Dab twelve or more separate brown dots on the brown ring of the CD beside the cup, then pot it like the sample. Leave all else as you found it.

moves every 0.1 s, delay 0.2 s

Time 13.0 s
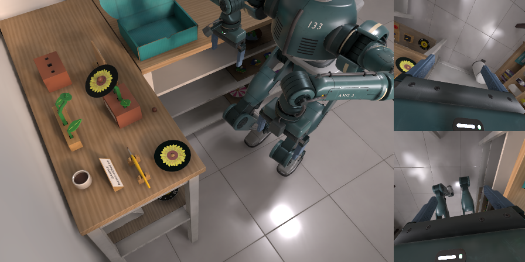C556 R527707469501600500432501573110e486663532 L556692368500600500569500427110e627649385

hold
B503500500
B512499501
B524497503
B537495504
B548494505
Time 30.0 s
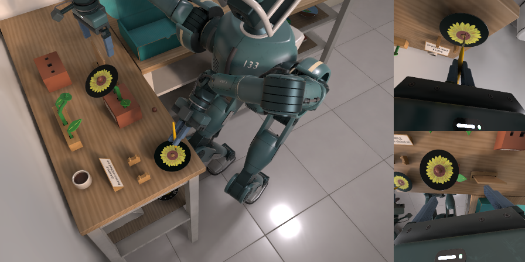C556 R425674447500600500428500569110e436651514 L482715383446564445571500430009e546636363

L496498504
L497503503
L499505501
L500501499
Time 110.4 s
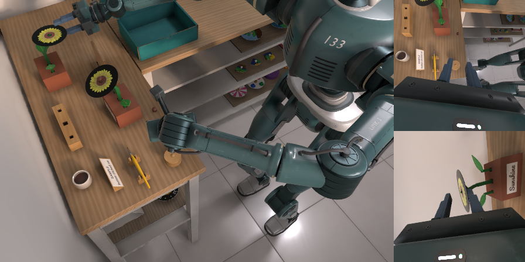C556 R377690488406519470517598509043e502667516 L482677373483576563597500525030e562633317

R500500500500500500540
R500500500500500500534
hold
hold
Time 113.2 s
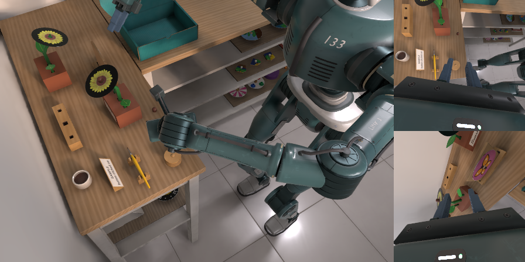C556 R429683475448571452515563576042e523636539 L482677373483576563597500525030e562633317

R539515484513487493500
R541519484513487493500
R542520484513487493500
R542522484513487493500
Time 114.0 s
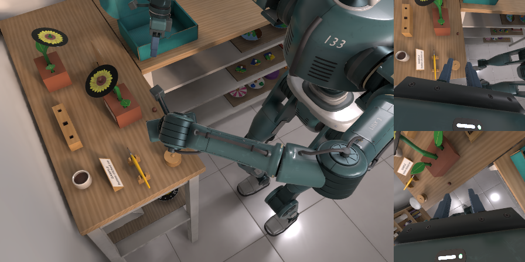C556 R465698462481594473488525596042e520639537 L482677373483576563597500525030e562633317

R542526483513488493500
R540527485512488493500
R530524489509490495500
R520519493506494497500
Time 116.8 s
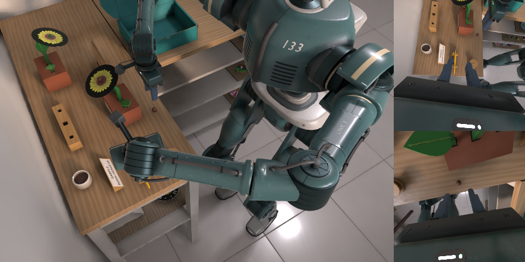C556 R461720435500600500449500586042e465656510 L461677356475576560592500539030e549633312

R500522500
R500511500
hold
hold
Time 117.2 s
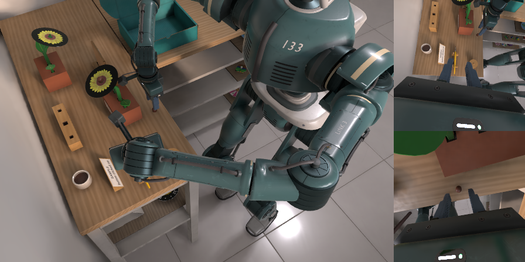C556 R461732435500600500449500586042e465660509 L461677356475576560592500539030e549633312

hold
hold
R500508499501500500488
R500516498
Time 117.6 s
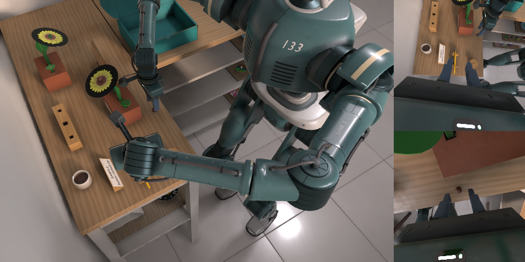C556 R461733435500600500449500586042e465661509 L461677356475576560592500539030e549633312

R501520499
R500516500
R500510500
hold
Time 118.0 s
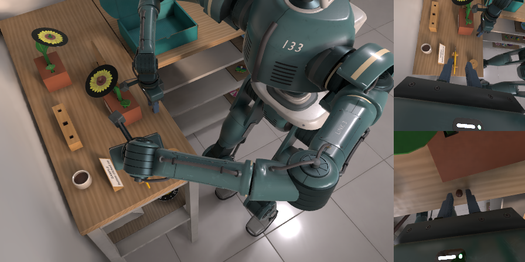C556 R461737435500600501449499586030e464664507 L461677356475576560592500539030e549633312

hold
R500499500500500500470
hold
hold
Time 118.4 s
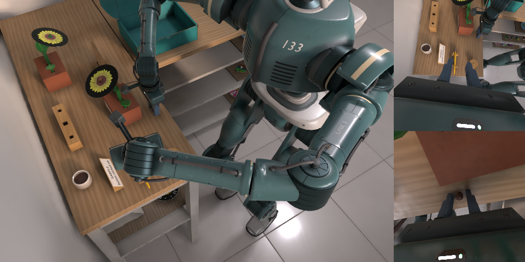C556 R461741435500600501449500586030e464665507 L461677356475576560592500539030e549633312

hold
hold
hold
R500489500
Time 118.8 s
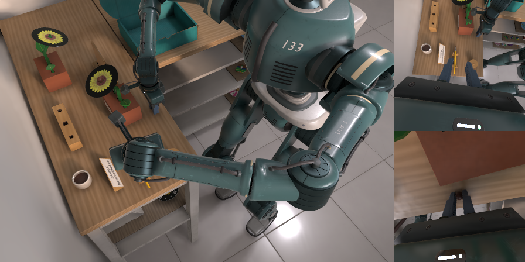C556 R461741435500600501449500586016e464665507 L461677356475576560592500539030e549633312

R499476501
R495461503
R490453505499500501500
R483451509499500502500
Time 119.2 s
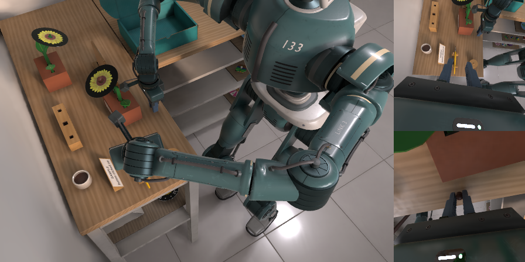C556 R461736435500600500449500586016e464663508 L461677356475576560592500539030e549633312

R476454514499500503500
R470458518498500503500
R465463520498500504500
R460468522497500505500
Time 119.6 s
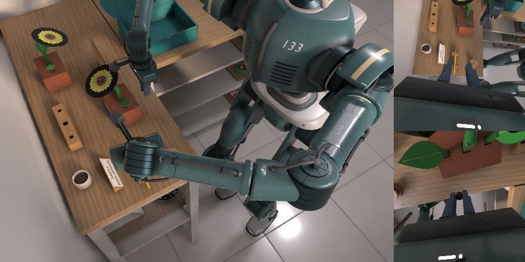C556 R454716439497600499449500586016e466653513 L461677356475576560592500539030e549633312

R457473524497500505500
R455477526497500505500
R455480526497500505500
R453483527497500506500
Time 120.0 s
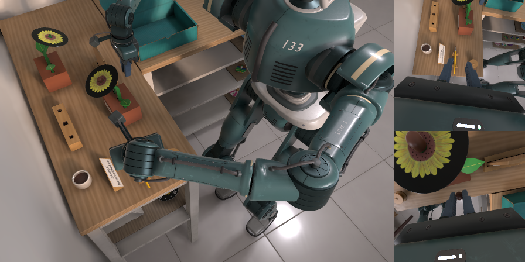C556 R441704446492600495449500586016e472643520 L461677356475576560592500539030e549633312

R453486527497500506500
R452488528497500506500
R452489527497500506500
R451489527497500506500
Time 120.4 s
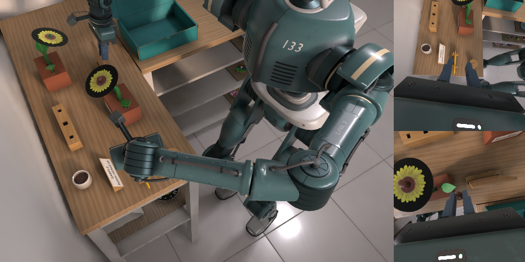C556 R419695459484598490449501586016e475639523 L461677356475576560592500539030e549633312

R452490527497500506500
R452490527497500507500
R451491527498500507500
R452492526498500506500
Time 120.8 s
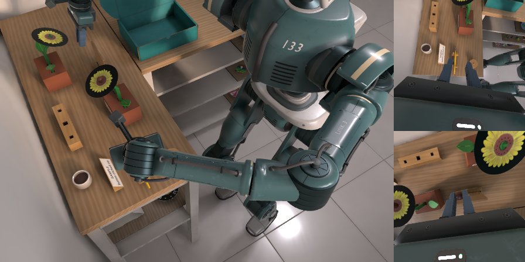C556 R399690470476596485449501586016e473641522 L461677356475576560592500539030e549633312

R454494523497500505500
R464498517498500504500e484509482
R475503511499500503500
R487502504
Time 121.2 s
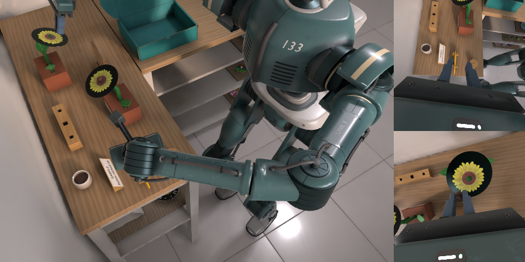C556 R381687479469593481449501586016e467646515 L461677356475576560592500539030e549633312

hold
R500500499
hold
R500502500
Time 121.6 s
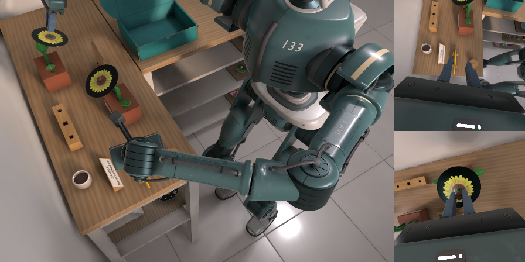C556 R372688483466592479448500586016e464648511 L461677356475576560592500539030e549633312

R498506499
R497511497
R497513497500500501500
R497511498
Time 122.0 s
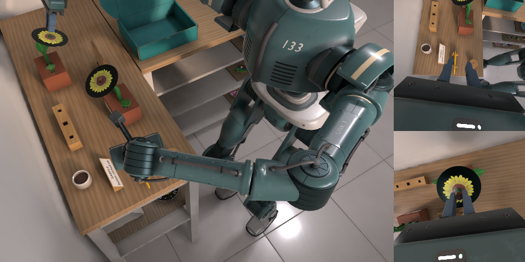C556 R372688483466592479448500586016e464648511 L461677356475576560592500539030e549633312

R497508498
R497507498
R497507498
R498507498
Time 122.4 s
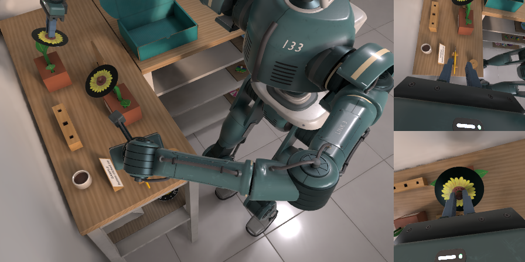C556 R371693482465591479449500586016e463649510 L461677356475576560592500539030e549633312

hold
hold
hold
R500504500
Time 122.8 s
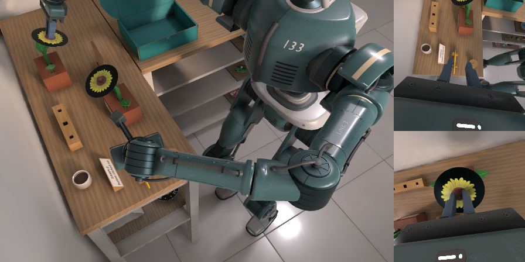C556 R370694482465591479449500586016e463650509 L462677356475576560592500539030e549633312

R501501500
R501499501500500499500
R501496501
hold
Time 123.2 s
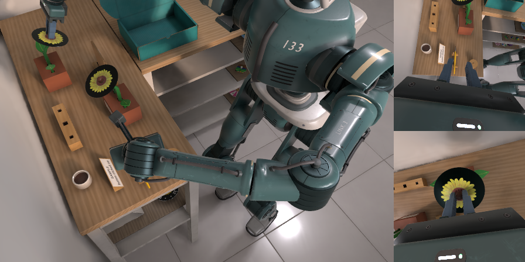C556 R371694482465591479449500586016e463650510 L461677356475576560592500539030e549633312

hold
hold
hold
R501501500
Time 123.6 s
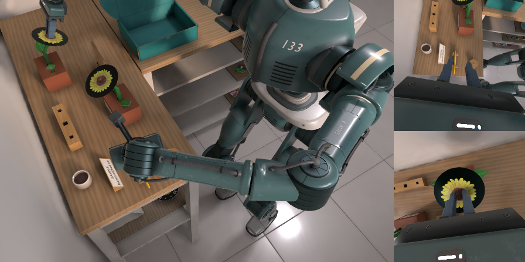C556 R371693482466592479449500586016e463650510 L461677356475576560592500539030e549633312

R500502499
R500503499
hold
R500502500
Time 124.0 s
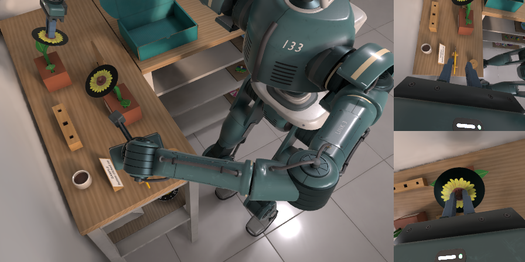C556 R371693482465591479449500586016e463650510 L461677356475576560592500539030e549633312

hold
R500501500500500500520
hold
hold
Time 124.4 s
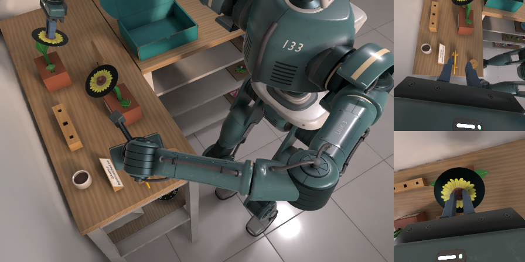C556 R371694482466592479449500586016e463650510 L461677356475576560592500539030e549633312

hold
hold
hold
R505490501
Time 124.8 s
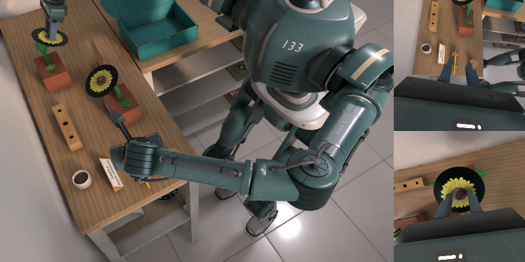C556 R371694482466592479449500586036e463650510 L461677356475576560592500539030e549633312

R512479502
R524469501
R534465497500500500540
R540464494500500500540
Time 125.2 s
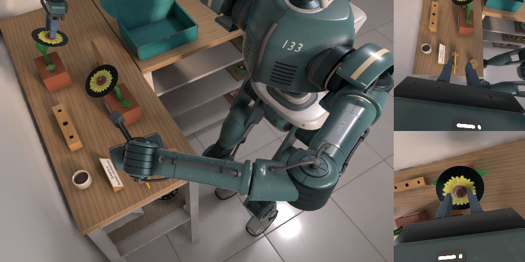C556 R373690482465592479449500586036e464648512 L461677356475576560592500539030e549633312

R542465492500500499540
R542467491500500499540
R541469492500500499540
R533475493499500500540
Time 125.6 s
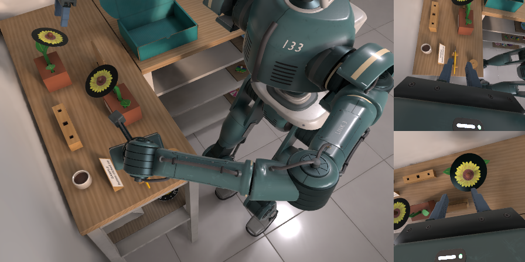C556 R386677481465591480449500586054e474639522 L461677356475576560592500539030e549633312

R523482495499500500533
R511491497
hold
hold
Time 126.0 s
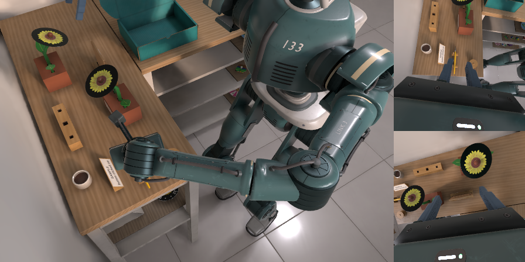C556 R402665478465591479449500586095e483633528 L461677356475576560592500539030e549633312

hold
hold
hold
hold
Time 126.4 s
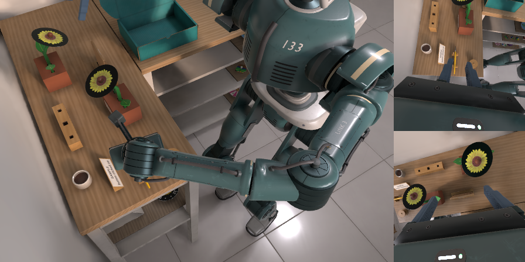C556 R403664477465591479449500586110e483633528 L461677356475576560592500539030e549633312

hold
hold
hold
hold
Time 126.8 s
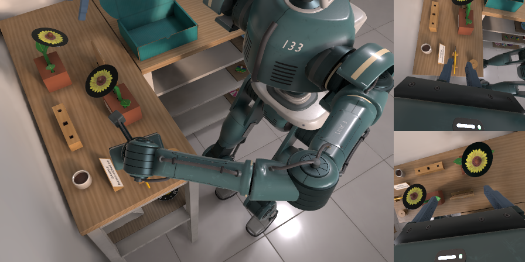C556 R403664477465591479449500586110e483633528 L461677356475576560592500539030e549633312

hold
hold
hold
hold
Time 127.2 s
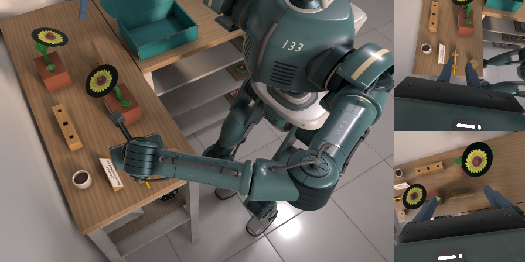C556 R403664477465591479449500586110e483633528 L461677356475576560592500539030e549633312

hold
hold
hold
hold
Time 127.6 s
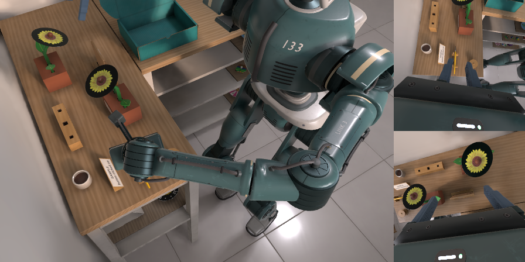C556 R403664477465591479449500586110e483633528 L461677356475576560592500539030e549633312

done
